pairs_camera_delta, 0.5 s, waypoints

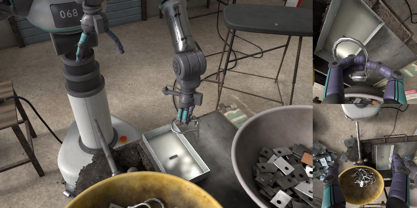R -128 -116 585, 0 74 68, 89 -31 33, 83, tips 0 -50 96, 8 49 97, -8 49 97. L 82 46 699, 3 80 60, 50 -54 68, 0, tips 0 7 83, 8 -4 85, -8 -4 84. Camera 600, 0 -74 -68

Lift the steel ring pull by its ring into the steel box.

R: position x=+0 y=+0 z=+0 | L: position x=-25 y=+51 z=-32 rotation rx=+1.7 ry=+28.1 rz=+20.7 thumb thumb_x=+0 thumb_y=-12 thumb_z=-11 index index_x=+0 index_y=+11 index_z=-7 middle middle_x=+0 middle_y=+10 middle_z=-8
